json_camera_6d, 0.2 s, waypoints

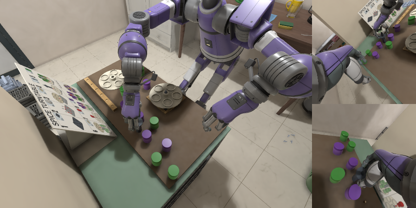R -79 71 659, 3 62 79, -13 78 -61, 45, tips 15 16 124, 24 76 126, 6 76 125, -10 40 66. L 197 61 514, 3 62 79, 94 -29 20, 49, tips 15 -14 124, 24 -79 125, 6 -79 125, -10 -40 66. Base. Camera 652, -3 -62 -79
{"right": {"position": [-0.079, 0.071, 0.659], "rotation": [0.990, 0.086, -0.108, -0.135, 0.782, -0.609], "gripper": 0.045, "thumb": [0.015, 0.016, 0.124], "index": [0.024, 0.076, 0.126], "middle": [0.006, 0.076, 0.125], "ring": [-0.010, 0.040, 0.066]}, "left": {"position": [0.197, 0.061, 0.514], "rotation": [-0.349, -0.732, 0.585, 0.937, -0.290, 0.197], "gripper": 0.049, "thumb": [0.015, -0.014, 0.124], "index": [0.024, -0.079, 0.125], "middle": [0.006, -0.079, 0.125], "ring": [-0.010, -0.040, 0.066]}, "base": [0.000, 0.000, 0.000]}

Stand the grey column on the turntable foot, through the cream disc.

{"right": {"position": [-0.079, 0.071, 0.659], "rotation": [0.990, 0.086, -0.107, -0.134, 0.782, -0.609], "gripper": 0.029, "thumb": [0.015, 0.019, 0.124], "index": [0.024, 0.072, 0.125], "middle": [0.006, 0.072, 0.125], "ring": [-0.010, 0.041, 0.066]}, "left": {"position": [0.197, 0.062, 0.514], "rotation": [-0.349, -0.732, 0.585, 0.937, -0.290, 0.197], "gripper": 0.049, "thumb": [0.015, -0.014, 0.124], "index": [0.024, -0.079, 0.125], "middle": [0.006, -0.079, 0.125], "ring": [-0.010, -0.040, 0.066]}, "base": [0.000, 0.000, 0.000]}
